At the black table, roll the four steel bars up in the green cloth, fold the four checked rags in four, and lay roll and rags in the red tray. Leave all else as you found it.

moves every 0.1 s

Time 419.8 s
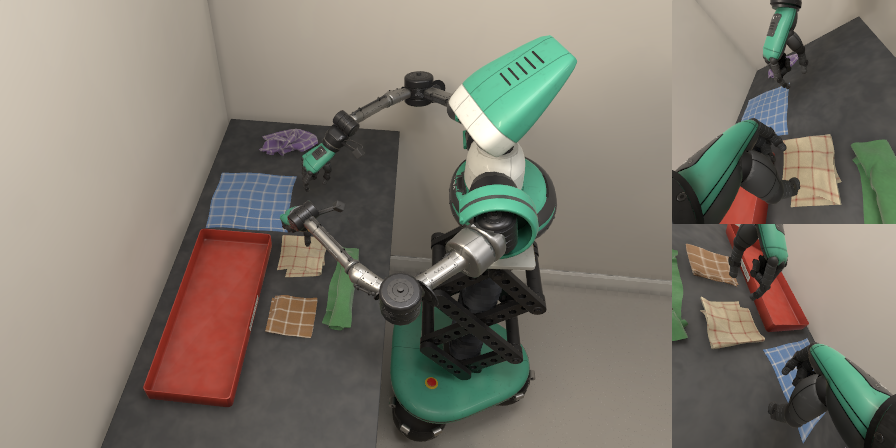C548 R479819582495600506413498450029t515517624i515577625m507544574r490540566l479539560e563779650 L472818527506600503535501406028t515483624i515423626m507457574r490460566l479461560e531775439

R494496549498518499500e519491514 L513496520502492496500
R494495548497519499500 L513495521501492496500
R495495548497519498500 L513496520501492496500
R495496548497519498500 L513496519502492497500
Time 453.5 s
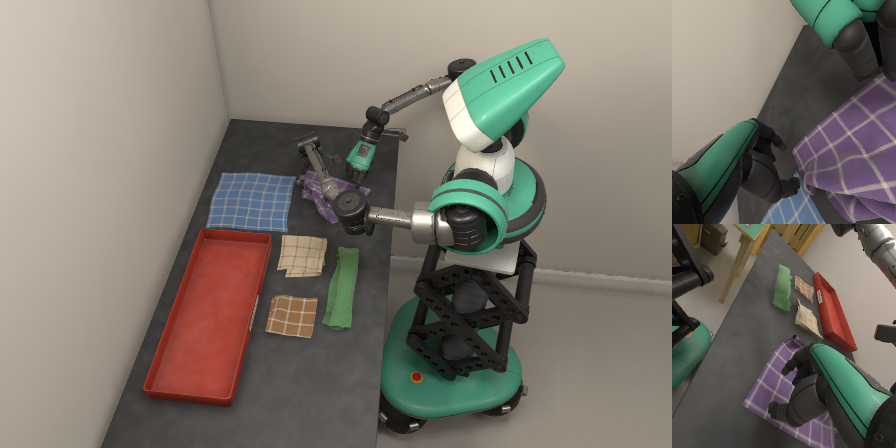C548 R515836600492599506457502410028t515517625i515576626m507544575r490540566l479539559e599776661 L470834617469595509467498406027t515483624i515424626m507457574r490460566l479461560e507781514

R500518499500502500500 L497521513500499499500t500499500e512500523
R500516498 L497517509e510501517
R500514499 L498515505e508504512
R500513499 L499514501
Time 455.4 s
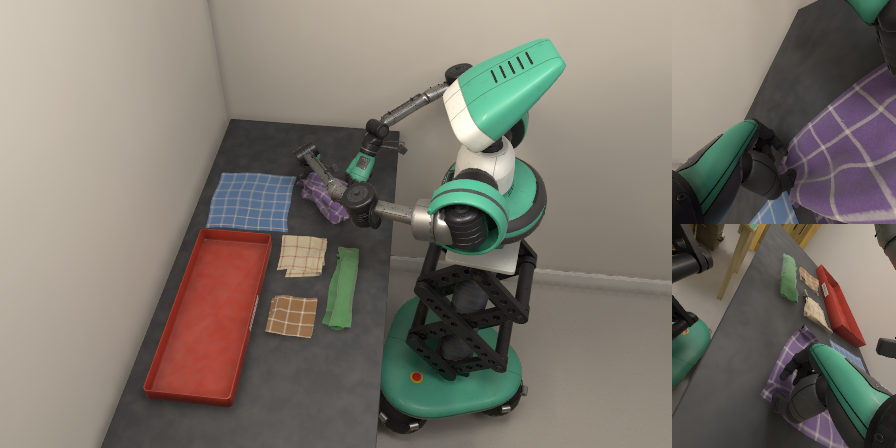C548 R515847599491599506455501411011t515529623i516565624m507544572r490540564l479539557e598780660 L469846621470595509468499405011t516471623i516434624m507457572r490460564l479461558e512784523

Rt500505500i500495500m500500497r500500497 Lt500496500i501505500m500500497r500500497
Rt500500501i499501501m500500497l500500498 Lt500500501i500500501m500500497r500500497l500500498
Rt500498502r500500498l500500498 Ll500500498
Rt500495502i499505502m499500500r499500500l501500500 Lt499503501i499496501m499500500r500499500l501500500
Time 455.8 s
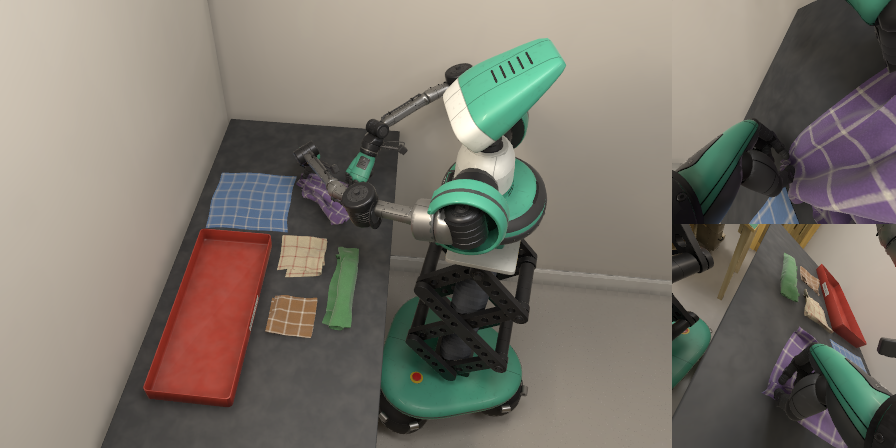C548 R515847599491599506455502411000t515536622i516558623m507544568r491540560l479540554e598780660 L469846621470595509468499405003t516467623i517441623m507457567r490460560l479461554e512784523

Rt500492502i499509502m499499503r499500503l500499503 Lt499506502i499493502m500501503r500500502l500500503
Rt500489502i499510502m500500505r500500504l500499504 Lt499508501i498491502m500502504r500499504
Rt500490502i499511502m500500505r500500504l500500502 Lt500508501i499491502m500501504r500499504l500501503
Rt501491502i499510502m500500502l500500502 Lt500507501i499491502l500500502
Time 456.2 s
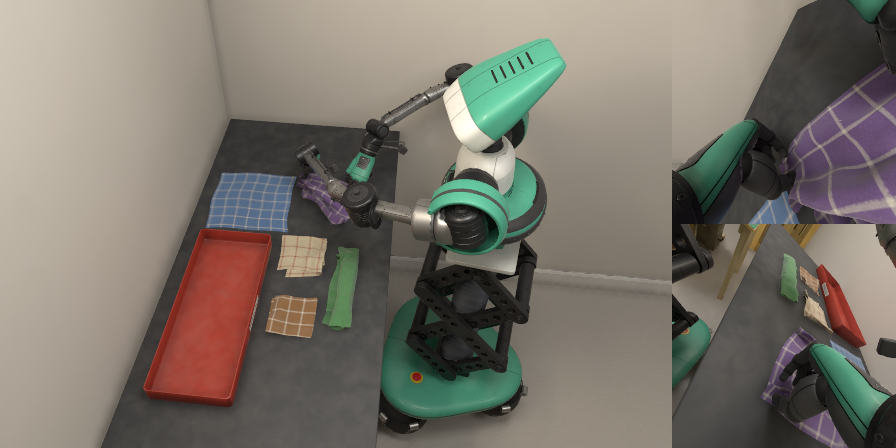C548 R515846599491599506455502411011t514528624i516564624m506543573r490540564l479539558e598780660 L469846620470595509468499405012t515475624i516436624m506458572r490459564l479461558e512784523

Rt501492501i499510502m500500501r500500502l500500502 Lt500503501i499491502r500500502l500500502
Rt501493501i499509502 Lt500501500i499490502m500499501
Rt501496501i499506502 Lt500496500i499495501m500498502r500501501
Rt501504500i500501501 L499503500t500497500m500499501
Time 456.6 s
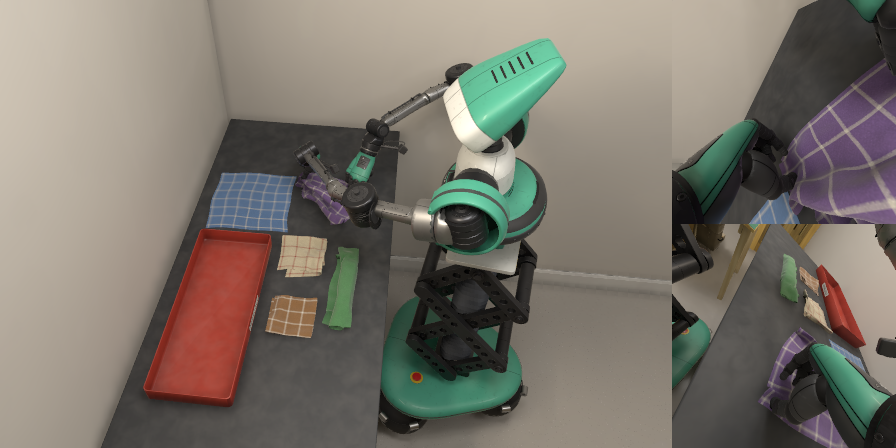C548 R515846599491599506455501411017t515523625i516566625m506543574r490540566l479539559e598780660 L469845621470595509468499405015t515475625i515433625m506457574r490460566l479461559e512784522

Rt501511498i500495499m500500498r500500498l500500498 Li500499501m500499501
Rt501514498i501492498m500500497r500500497l501500497 Lt501494498i501505499m500500499r500500499l500500499
Rt501511498i501491498m500500497r500500497 Lt501490498i501509498m500500497r500500497l501500497
Rt501510497i502488497m500500497r500500497l501501498 Lt501486496i502514496
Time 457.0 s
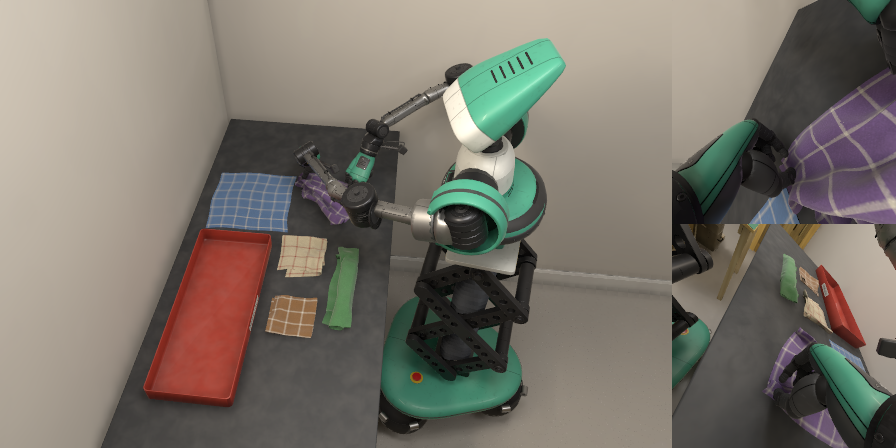C548 R515847599491599506455501411000t516537622i516560624m507543571r490540563l479539557e598780660 L469846621470595509468499405004t516467623i516438624m507457572r490460564l479461557e512784523

Rt501506498i501493498m500500497r500500497l501500498 Lt501487496i502514496m500500497r500500497l501499497
Rt501507498i501492498m500500497r500500497l500500498 Lt502484494i503516494m500500497r500500497
Ri501495499m500500497r500500497l500500498 Lt501489496i502511496m500500497r500500497l500500498
Rt502512496i502488496m500500497l500500498 Lt502484494i503516493m500500497r500500497l500500498
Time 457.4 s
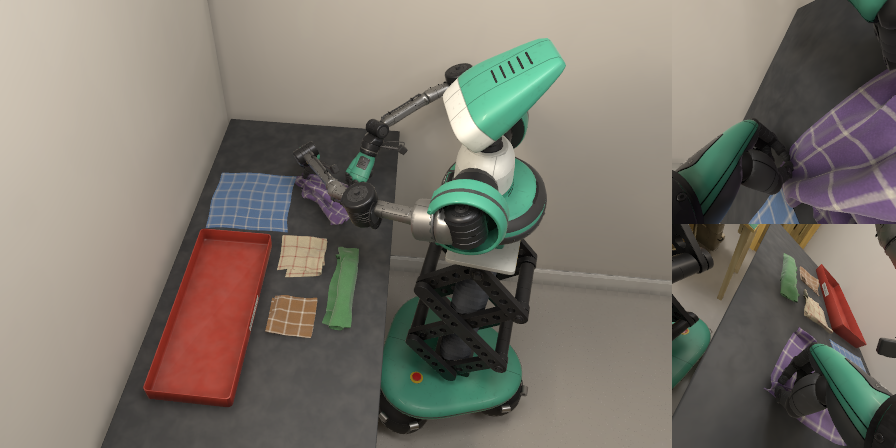C548 R515847599491599506455501411000t516539622i517555623m507544567r490540559l479540554e598780660 L469846621470595509468499405000t516460621i517445622m507457568r490460561l479460555e512784523

Rt502513495i502487495m500500497r500501498l500501498 Lm500500497r500500497l500500498
Rt501512496i501489496r500501498 Li502515494m500500497l500499498
Rt501509497i501492497m500501498l500501499 Lt500488496i501513495m500500497r500499498l500499498
R500502501t501507498i501494498r499501499l500501499 Lt500490497i500511496m500499498
Rt501504499i501496499l500501499 Lt500493498i501508498r499499499l500499499
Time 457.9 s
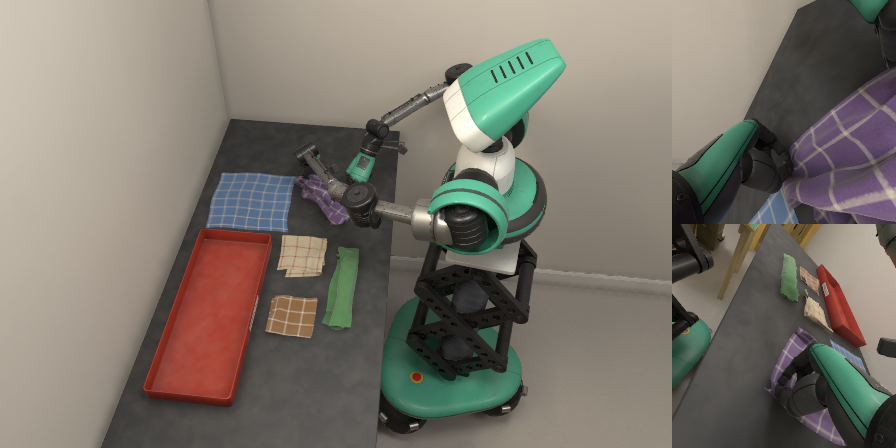C548 R515847599491599506455501411000t515539622i517555623m507545563r490541557l478541552e598780660 L469846620470595509468499405000t516460622i516445623m507456564r491459557l479459552e512784523

Rt500502500i500498500m500501499r500501499 Lt500496499i501505499m500499499r499499499
Rt501501500i500500501r500502499 Lt500498500i500503500
Rt500500501m500500501r500501500l500500501 Lt500500501i500501500r500498499
Ri499502501m500499503r500500502l501499502 Lt500501500i500499500m500500502r500499501l500500501
Rt500499501m500499504r500499503l501499503 Lt500501501i500499501m500501504r500500502l501501502
Rm500499504r500499503l501499503 Li499498501m500501504r500501504l501501503
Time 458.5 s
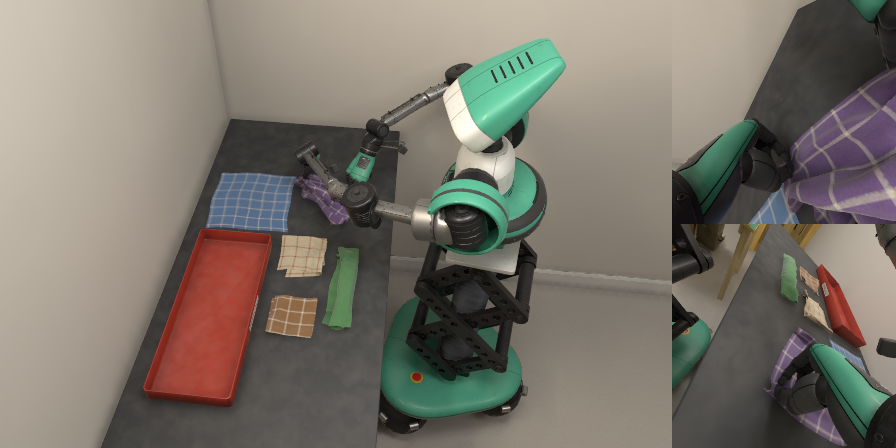C548 R515846599491599506455501411000t515539623i516556624m507544565r490542558l479541553e598780660 L469846621470595509468499405000t516462623i517446624m507456565r490458558l478459552e512784523

Ri500502501m500499504r500499503l500499503 Lt499501501m500500504l501501503
Rm500500503r500499503 Lm500500503r500501503l500501503
Rm499500503l500499502 Lm499500503r500501503l500501503
Rr500500502 Lm499500503
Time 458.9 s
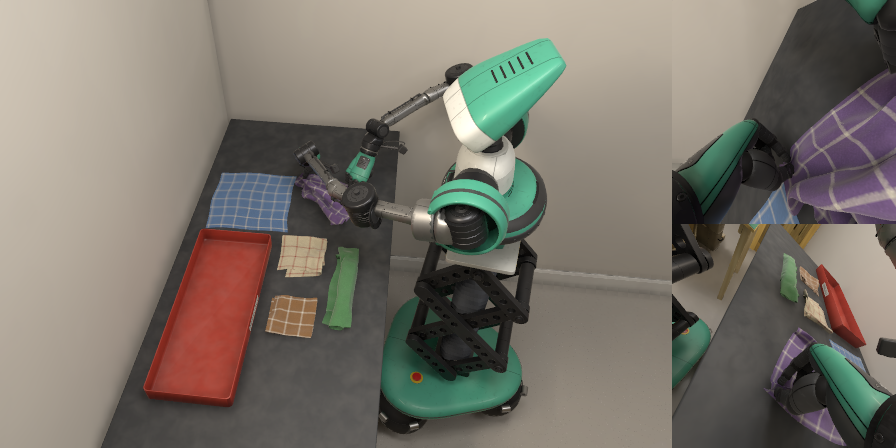C548 R515846599491599506455501411000t515539624i517556624m507544570r490541562l478540556e598780660 L469846621470595509468499405000t515462624i516446624m507456570r490459562l479460556e512784523

Rt500503499i500498499 Lt500496499i500502500
Rt501508498i501493498m500500499r500500499l500501499 Lt501491497i501507498m500500499r500500499l500499499
Rt501512496i501490496m500500497r500500497l501501498 Lt502487495i502510496m500500497r500500497l501499498
Ri502490496l501501498 Li502511496l501499498
Ri502490496m500500497r500500497l501501498 Lm500500497r500500497l501499498
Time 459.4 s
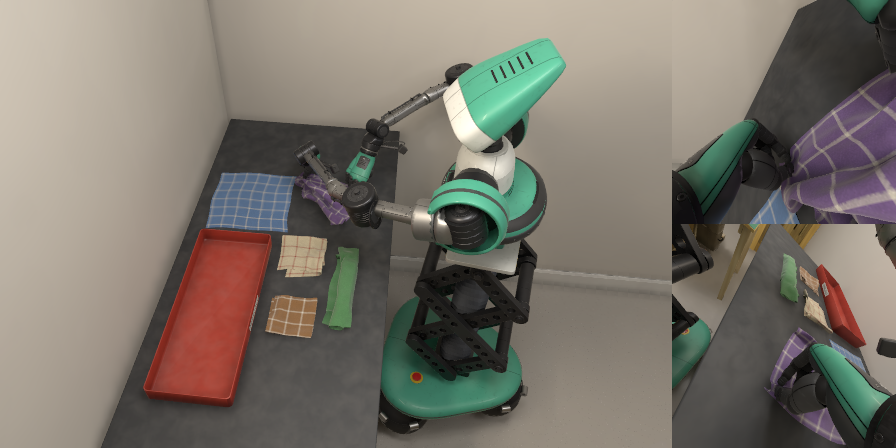C548 R515846599491599506455501411000t515539623i516555624m506544569r490541561l479540555e598780660 L469846621470595509468499405000t515461624i517447624m506456569r490459561l479460555e512784523

Rm500500497l500500498 Lt501488496m500500497r500499497l500500498
Rm500500497r500501497l500500498 Lm500500497l500500498
Rm500500497l500500498 Lm500500497r500499498l500500498
Rl500501498 Lt501487496m500500497r500499498l500499498
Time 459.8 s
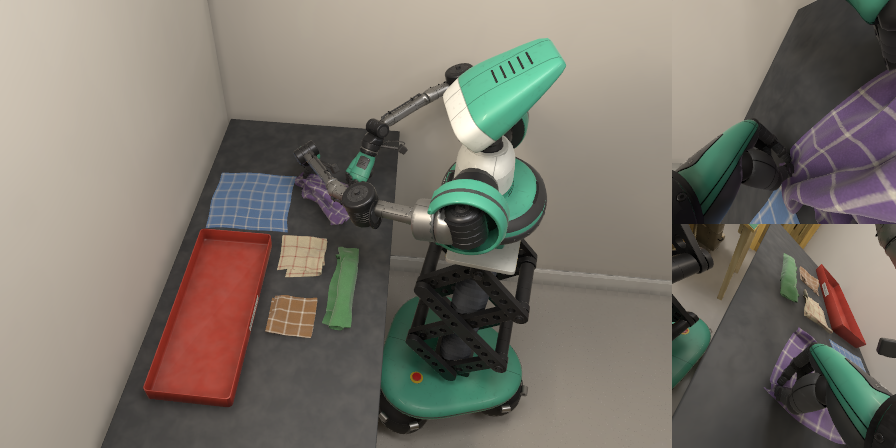C548 R515846599491599506455501411000t515540623i517555624m506544565r490541558l479541553e598780660 L469846621470595509468499405000t515462624i517447624m506456566r490459558l479459553e512784523

Rm500501498r499501498 L499502498m500499498
R500501500 L499500498m500499498r499499499l500499499
R500498499r500501499 L498497497t501487495
R500492497500499500500 L498491496i502512495
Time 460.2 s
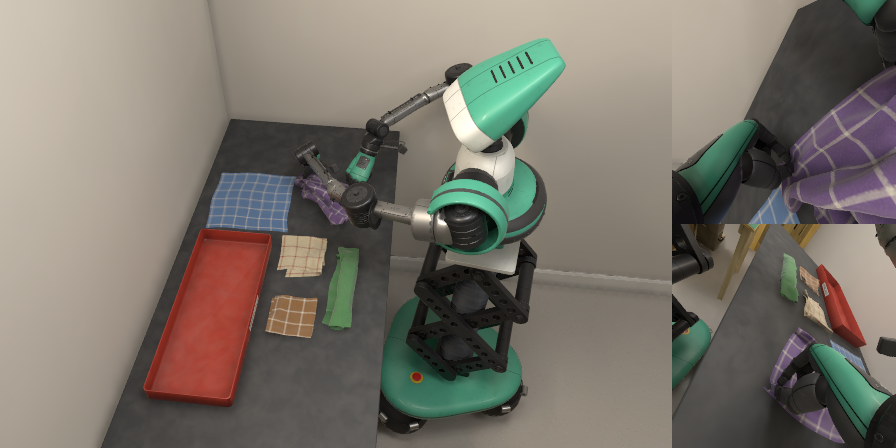C548 R515846599492599506455502411000t515540623i517555624m506545563r490542556l478541551e598780660 L469845620470595509468498405000t515461624i517447625m506455563r490458556l478458551e512784522

R500486496500498500500 L499485494t501489496i501510496
R501483495500497500500t501509497i501492497 L501482493500499500500t501493498i501505498
R501484496500497500500t501505499i500496499 L501484493t501495499i501504499m500500501
R500487497t501504499i500497499r500500501 L500487495m500501502r500500501l501501501
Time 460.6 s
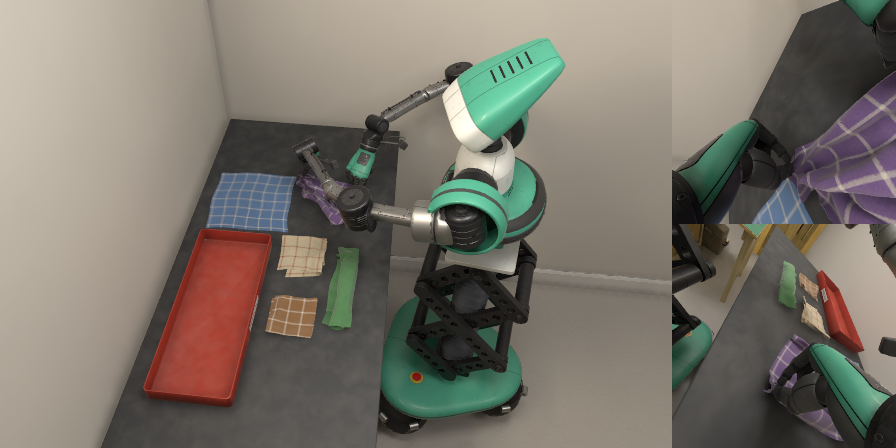C548 R515841598491599506458502409000t515540624i516555624m506545563r490543556l478541551e597779661 L469839618470595508469498405000t515461624i517446625m506455563r490457556l478458551e508782517

R500492498500499500500m500500501l500500501 L500492498
R500497499 L500496499t500494498
Rm500500502 Lm500500501r500500501
Rr500500501
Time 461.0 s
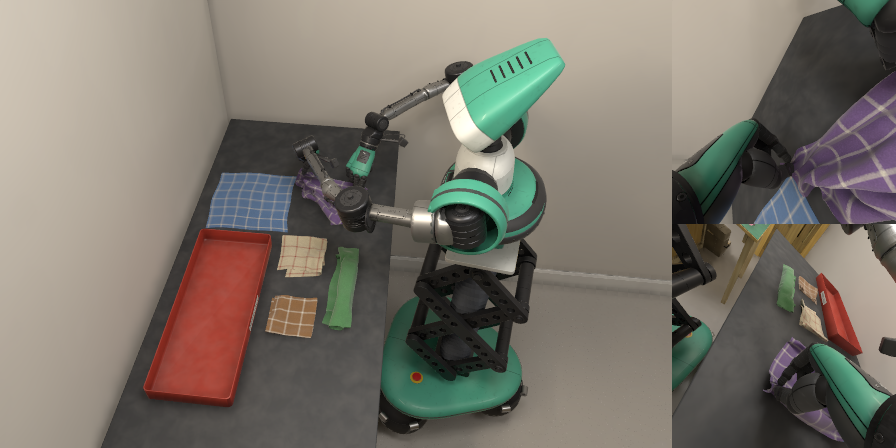C548 R515838597491599506459502409000t515540624i516555624m506545564r490543557l478542552e597778661 L469837617470595508469498405000t515461624i517446625m506456565r490458557l479459552e508781515

hold
hold
R500496498500499500500 L500496497500499500500
R501491495500498500500 L499491493
R501482490500497500500 L498482486500498499500
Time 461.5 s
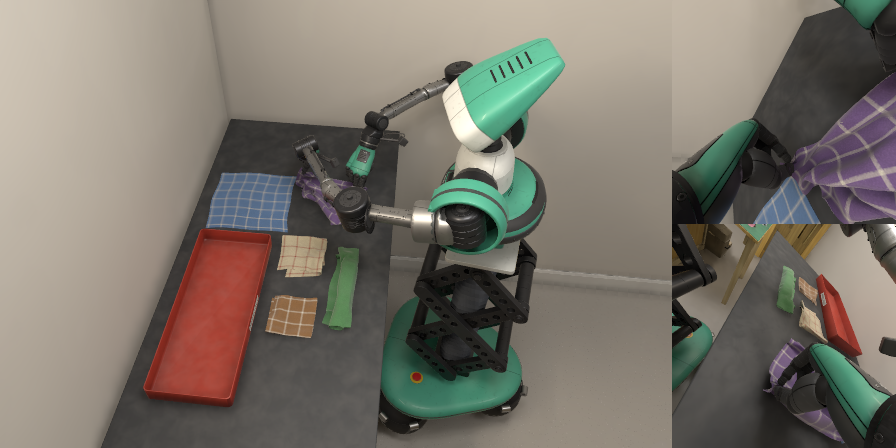C548 R515837597491599506460502408000t515540624i516555624m506545565r490542558l478542552e597778661 L469836616470595508469498405000t515461624i517446625m506456565r490458558l479459552e507781514

R501475486500496500500 L497475479500498499500e487486475
R500467482500495500500 L496468473500497499500
R501464479500494500500e484490498 L496464470499496499500t501493498i501506498
R501461478500493500500 L496461469499496499500t501491497i501508497m500500499r500500499
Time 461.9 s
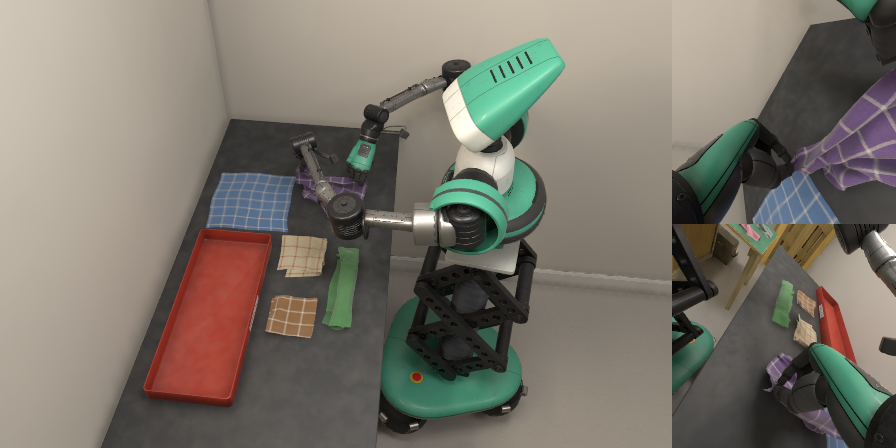C548 R515825590490599505466501406000t515540624i516555624m506545565r490542558l478542552e593776660 L467824606471595507473498404000t515461624i517446625m506456565r490458558l479459552e501775502

R501461478500493500500 L496460469499496498500t501490497i501509497l500499499
R500461478500494499500 L496460468500496498500t501488496i501510496m500499498r500499498
R500461478500494499500 L496460468499496498500t501487495i502512495
R499460478500494500500 L496460467499496498500t501486495i502513495
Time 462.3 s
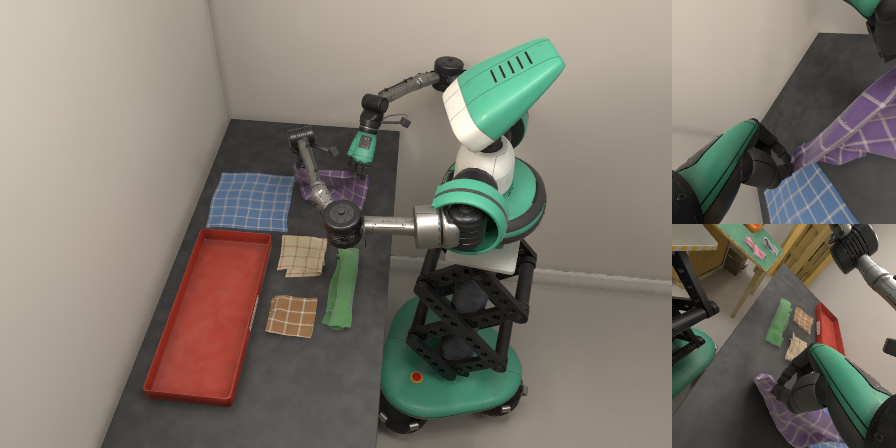C548 R516810581490599504475502403000t515540624i516556624m506545565r490542558l478542552e584772659 L466808593472596505479499402000t515461624i517447625m506455563r490457556l478458551e499768489

R499460478500494500500 L496459467499496497500e499480473
R500460478500494500500e475484490 L496459467499496497500
R500461478500495500500e476482489 L496460469499496498500
R500464480500495500500 L497463472500496498500
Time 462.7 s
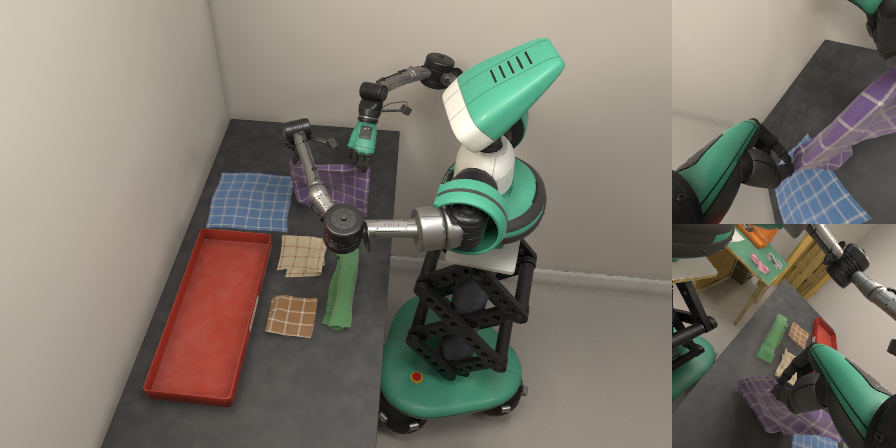C548 R515794572490599504483502402000t515540624i516556624m506545565r490542558l478542552e575766655 L464792581474597503484498401000t515461624i516447625m506455563r490457556l478458551e499761479

R500470483500496499500 L497469475500497498500
R499478488500497500500 L498477482499498498500
R499485492500498500500 L498485489499499499500t502485495
R500493497 L499493495t501489497i501508497
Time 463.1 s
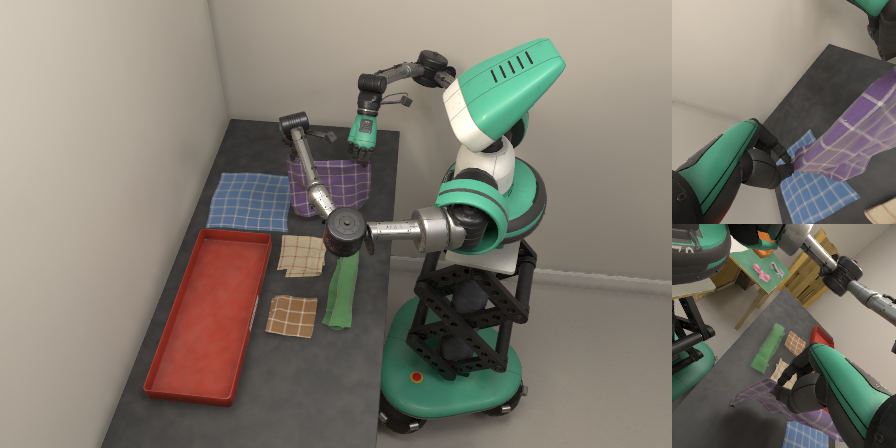C548 R515784567490599503487502401000t515540624i516556624m506545565r490542558l478542552e569762651 L464783573476597502487498401000t515461624i516447625m506455563r490457556l478458551e500757474

Lt501493498i501505498
Lm500501501r500500501
Ll500501501
Lm500501502r500501501
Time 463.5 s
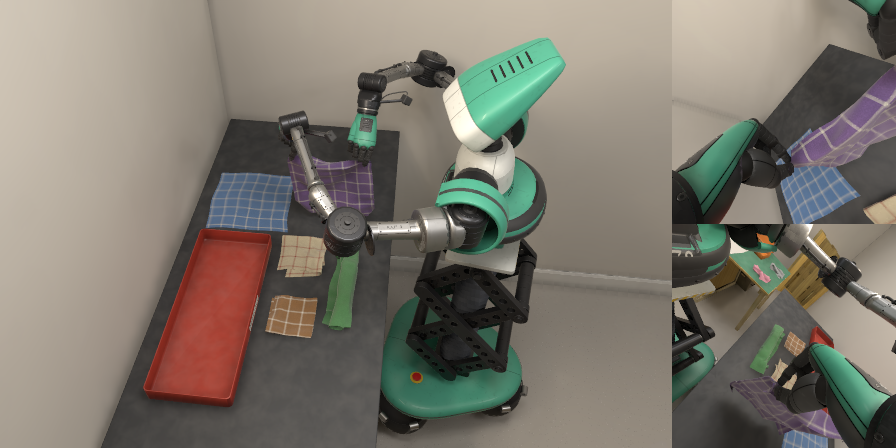C548 R515783567490599503487502401000t515540624i516556624m506545565r490542558l478542552e568762651 L464782572476597501487498401000t515461624i517447625m506456564r490457557l478458551e500757474

Lm500500501
Ll501500501
hold
hold
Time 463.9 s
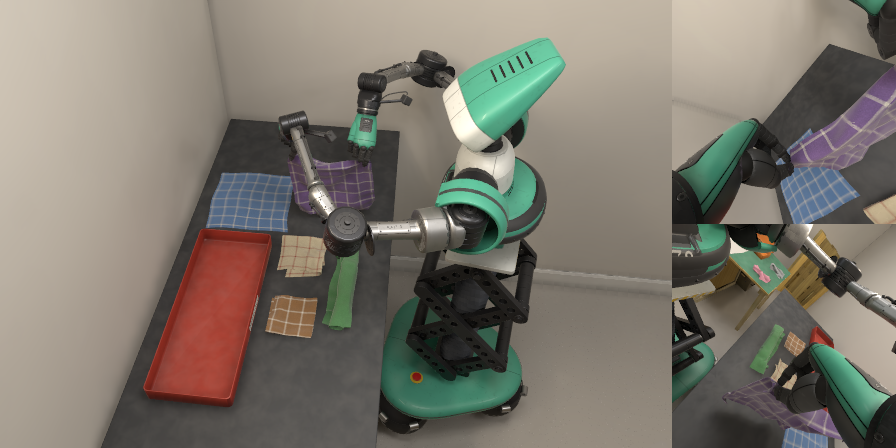C548 R515784567490599503487502401000t515540624i516556624m506545565r490542558l478542552e568762651 L464782572476597501487498401000t515461624i517446625m506456565r490458558l478459553e500757474

hold
hold
hold
hold
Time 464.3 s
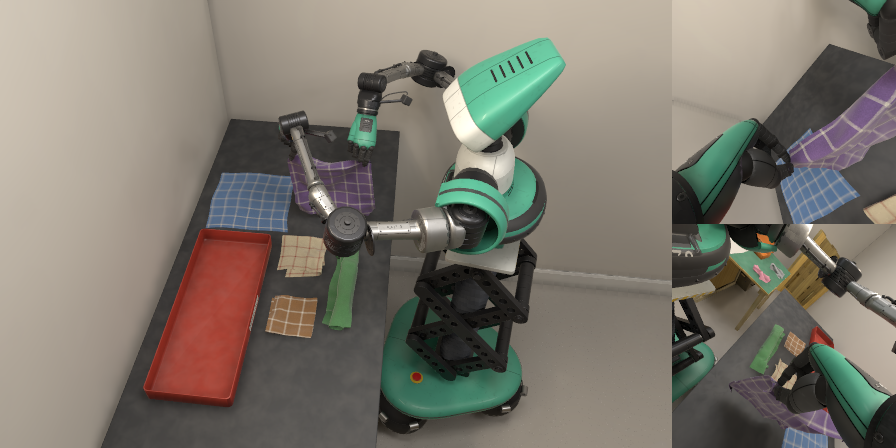C548 R515784567490599503487502401000t515540624i516556624m506545565r490542558l478542552e568762651 L464782572476597501487498401000t515461624i517446625m506456565r490458558l479459553e500757474

hold
hold
hold
hold
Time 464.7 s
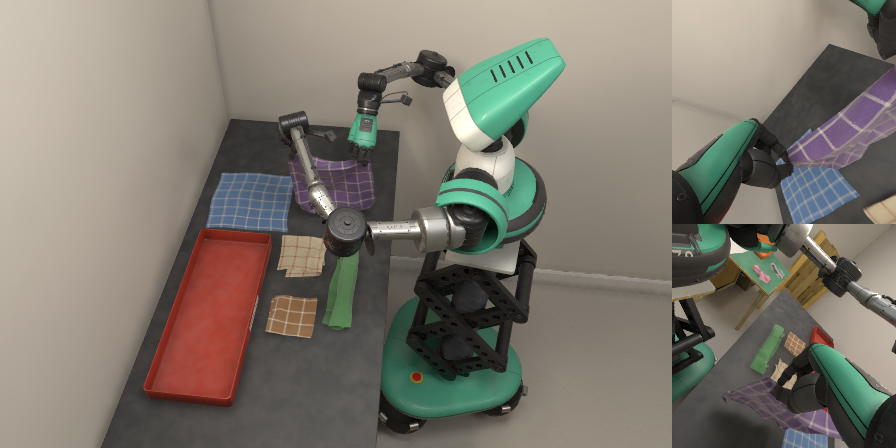C548 R515784567490599503487502401000t515540624i516556624m506545565r490542558l478542552e568762651 L464782572476597501487498401000t514460624i517446625m506456565r490458558l479459553e500757474

hold
hold
hold
hold
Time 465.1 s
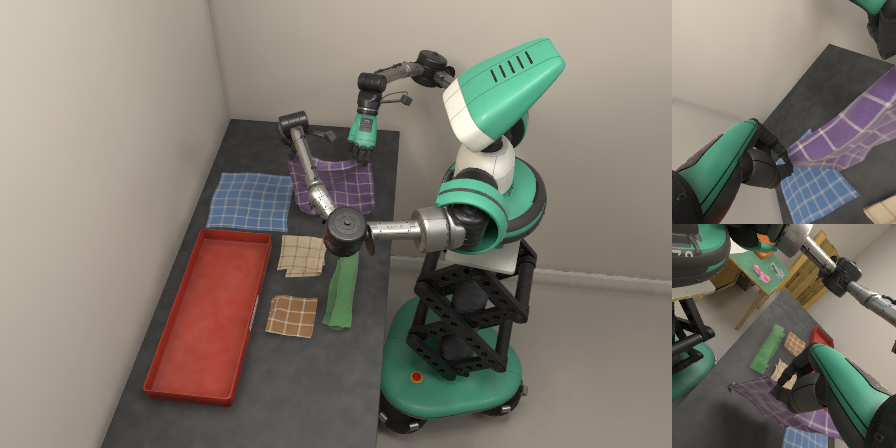C548 R515784567490599503487502401000t515540624i516556624m506545565r490542558l478542552e568762651 L464782572476597501487498401000t514460624i517446625m506456565r490458558l479459553e500757474

hold
hold
hold
hold
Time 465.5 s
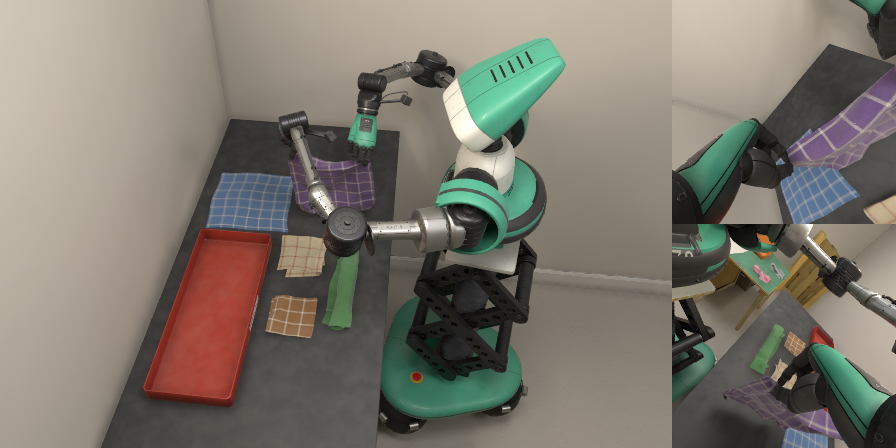C548 R515784567490599503487502401000t515540624i516556624m506545565r490542558l478542552e568762651 L464782572476597501487498401000t514460624i517446625m506456565r490458558l479459553e500757474

hold
hold
hold
hold
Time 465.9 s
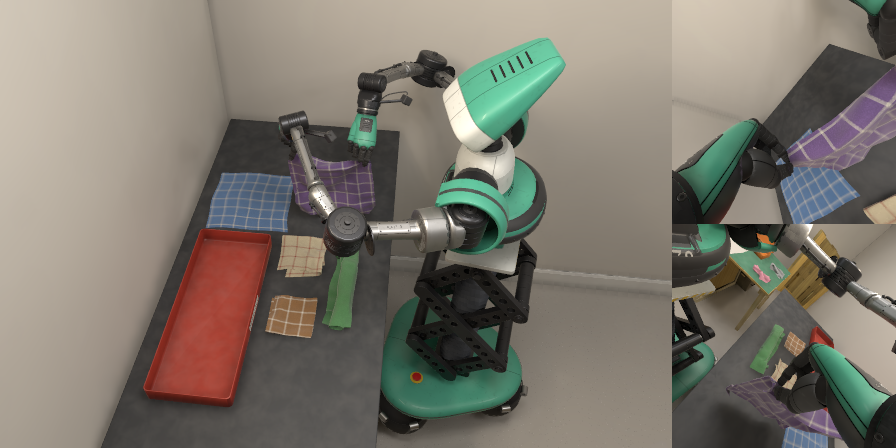C548 R515784567490599503487502401000t515540624i516556624m506545565r490542558l478542552e568762651 L464782572476597501487498401000t514460624i517446625m506456565r490458558l479459553e500757474

hold
hold
hold
hold
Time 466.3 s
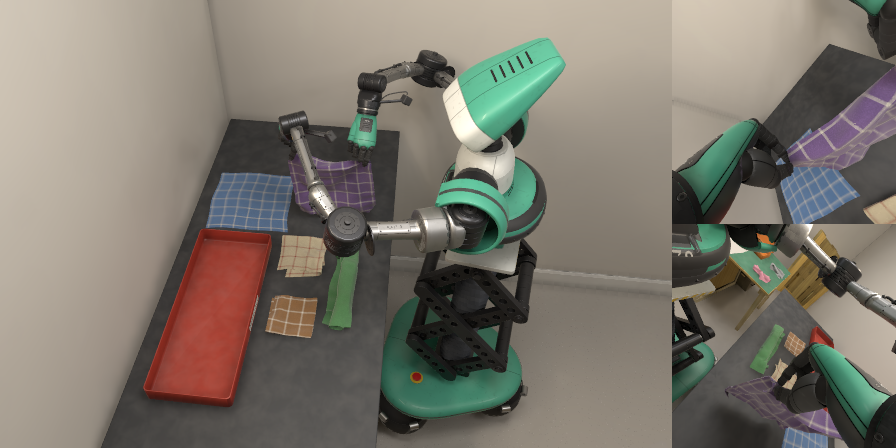C548 R515784567490599503487502401000t515540624i516556624m506545565r490542558l478542552e568762651 L464782572476597501487498401000t514460624i517446625m506456565r490458558l479459553e500757474

hold
hold
hold
R500500497 L500500497
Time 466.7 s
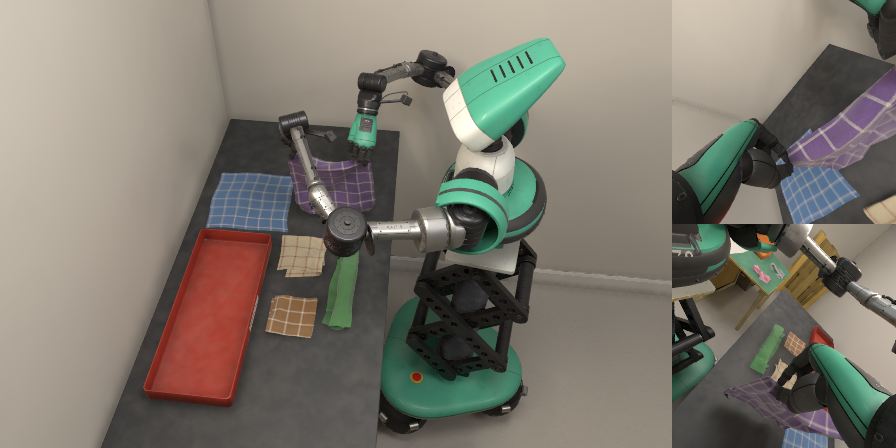C548 R515784567490599503487502401000t515540624i516556624m506545565r490542558l478542552e568762651 L464782572476597501487498401000t514460624i517446625m506456565r490458558l479459553e500757474

R499501493 L500501493
R498504486 L499503486
R498506481 L498506481
R498509480 L497510480
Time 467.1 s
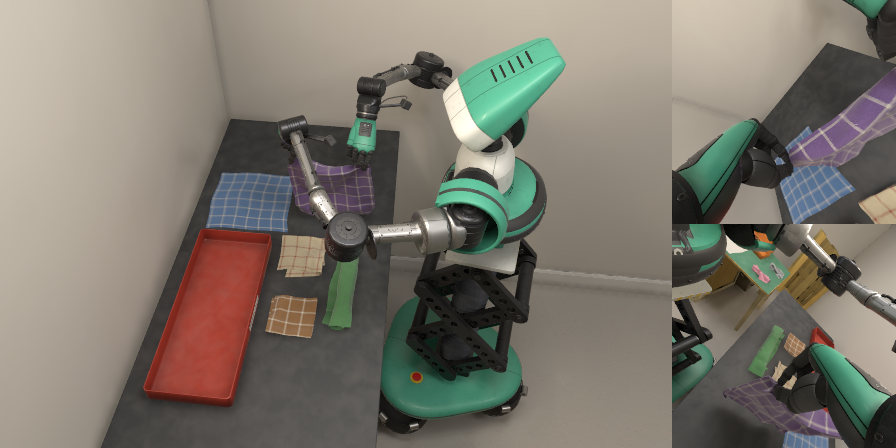C548 R514785563490599503487502401000t515540624i516556624m506545565r490542558l478542552e565762649 L463783569476597501487498401000t514460624i517446625m506456565r490458558l479459553e501758470

R498513484 L498514483
R500519494 L500518494
R502524505e508509506 L501523505499500500500
R503528517498500500500e518512513 L502528517498500501500
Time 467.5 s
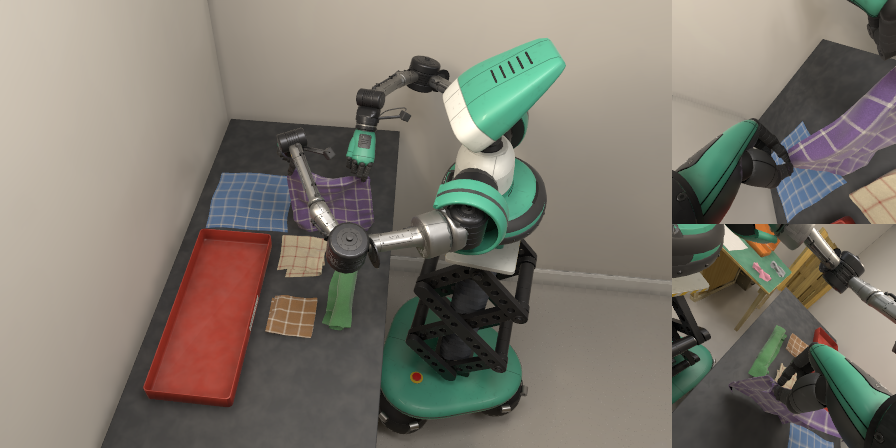C548 R514792558490599503487502401000t515540624i516556624m506545565r490542558l478542552e564765648 L463791564476597501487498401000t514460624i517446625m506456565r490458558l479459553e501762466

R503530525497500501500 L503531525e496507516
R504532530 L505532531498500502500
R504532532498500501500 L505531532498500502500t501493498i501507498
R505532532498500500500 L505533532498500502500t501492497i501508497l500500499
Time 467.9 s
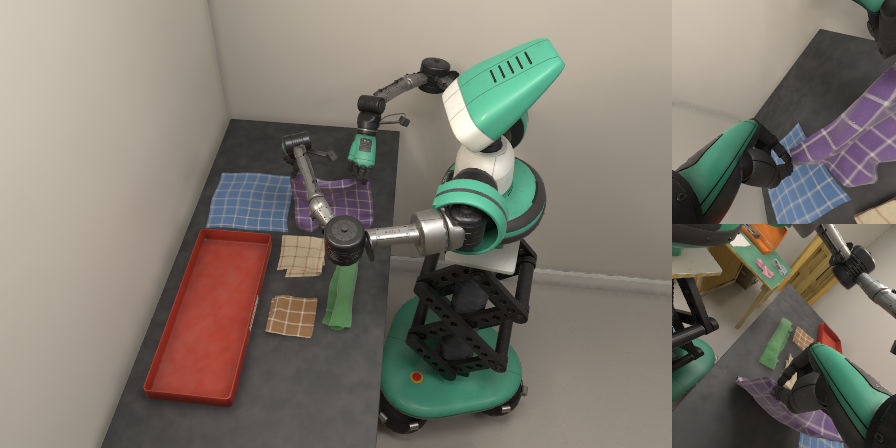C548 R515805569489599500487499401000t515540624i516556624m506545565r490542558l478542552e575771655 L464803575474597498487495401000t514460624i517446625m506456565r490458558l479459553e499765475

R505532532497500500500 L504533532498500502500t502491497i501509497m500500499r500499499
R504531532 L505532532498500502500t503489496i502511496
R504531532498500500500 L505531532498500502500t502488496i502512496m500499498r500499499
R504531531498500500500 L505531531498500502500t503486495i503513495l500499499
